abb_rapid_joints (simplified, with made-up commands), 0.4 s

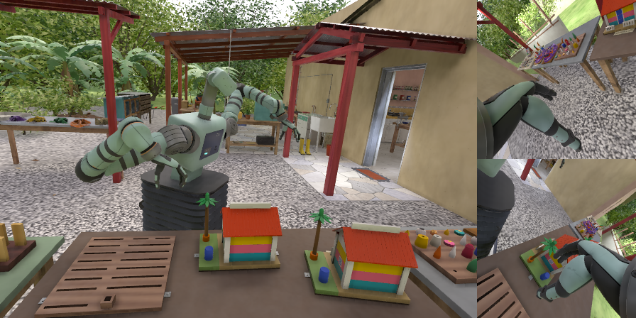R joints -37 50 82 135 158 -116 5, 201 -422 963, 0 0 -100, 73 68 0, 60, tips 13 3 105, 20 75 105, 5 75 105. L joints 41 137 -24 129 119 -45 49, 435 354 1019, 0 0 -100, -100 0 0, 81, tips 13 10 103, 18 -89 104, 3 -90 105. Torso joints 156. Base. Camera 679 -1042 1280, -35 90 -27, 92 38 6
T_ROB_R: MoveAbsJ [-37.4,49.7,82.5,135.4,158.2,-115.9,5.1], v10, fine, tool0;
T_ROB_R: g_MoveTo 59.8;
T_ROB_R: Set_thumb [12.6,3.0,104.6];
T_ROB_R: Set_index [19.9,75.4,105.2];
T_ROB_R: Set_middle [5.5,75.4,105.1];
T_ROB_L: MoveAbsJ [40.7,137.1,-23.8,129.3,119.3,-45.3,49.3], v10, fine, tool0;
T_ROB_L: g_MoveTo 80.6;
T_ROB_L: Set_thumb [12.7,10.3,103.3];
T_ROB_L: Set_index [17.8,-89.0,104.3];
T_ROB_L: Set_middle [3.4,-89.5,105.2];
Set_torso [156.0];
Set_base [0.0,0.0,0.0];

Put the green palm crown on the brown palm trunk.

Stop;
